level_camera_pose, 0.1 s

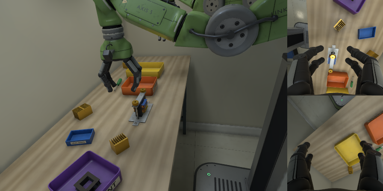R 139 206 1060, 0 100 0, -78 0 -63, 126, tips 18 -74 147, 18 74 147, -18 74 147, -18 -74 147. L -93 235 504, 0 100 0, -99 0 16, 60, tips 19 38 147, 18 -38 147, -18 -37 147, -18 38 147. Base. Camera 435, -5 49 87, 99 11 0
R535552515500600500422500437126t500500500i500500500m500500500r500500500 L477559376500600500401500516060t500500500i500500500m500500500r500500500 B500500500

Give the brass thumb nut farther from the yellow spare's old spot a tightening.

done
